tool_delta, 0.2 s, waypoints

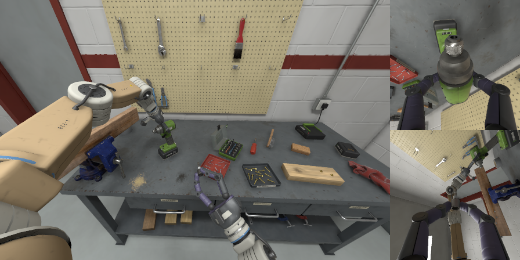R 19 345 273, -53 -31 79, -60 79 -9, 11, tips 0 -13 145, 0 14 146. L -172 424 660, 22 90 39, -63 -17 76, 50, tips 0 34 145, 0 -32 146. Camera 627, 0 55 83, 100 0 0

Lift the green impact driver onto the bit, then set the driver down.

R500500500500500500490t500525487i500462476 L497501496500500500485t500470490i500544481
